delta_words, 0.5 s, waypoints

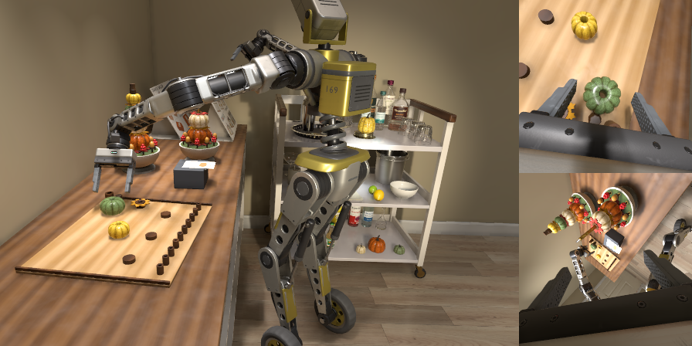R -76 125 1757, -45 65 -62, 65 71 28, 110. L -428 437 1029, 1 79 -61, -100 0 -2, 84. Base. Camera 520, 1 34 94, 100 -4 0

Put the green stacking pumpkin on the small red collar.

L right 1 down 46 near 5 cw 1 B500500500
